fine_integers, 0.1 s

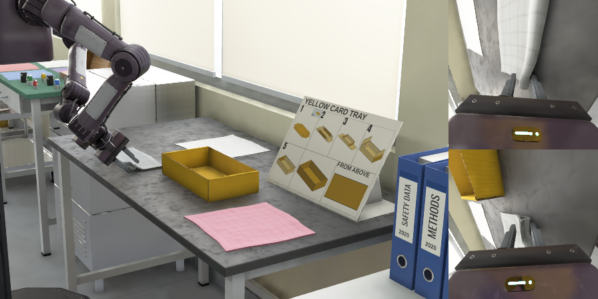R 345 -178 827, 70 0 -72, -72 0 -70, 31. L 343 40 827, 70 1 -72, -72 0 -70, 31. Base. Camera -512 -2257 1523, 48 83 -28, 86 -50 0
34461,-17765,82664,-17711,17663,-7147,3097,34350,4036,82661,-17725,17611,-7097,3090,0,0,0

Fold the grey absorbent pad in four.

34476,-17715,82686,-17741,17672,-7125,3160,34425,4045,82657,-17746,17656,-7056,3169,-7,-15,2
